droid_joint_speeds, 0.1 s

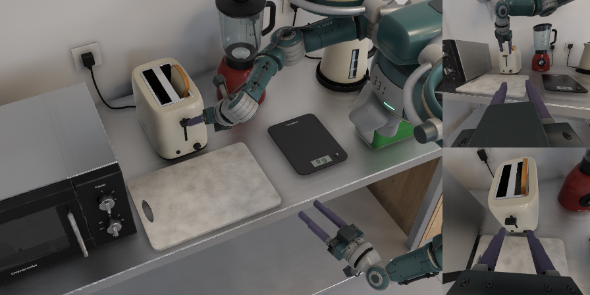R joints 79 19 -90 58 41 -99 -46, 487 -284 190, 23 -68 -70, -96 -4 -28, 47. L joints 49 42 -106 66 -153 -61 -151, 337 59 118, 24 -97 0, -97 -24 4, 40. Torso joints 709. Camera 828 695 1185, -26 -63 -73, -91 40 -3

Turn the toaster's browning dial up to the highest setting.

[-0.36, -0.06, -0.07, -0.28, -0.17, 0.37, 0.13, 0.59, 0.00, 0.01, 0.00, 0.02, 0.00, 0.01, 0.00, 0.50, -0.002]
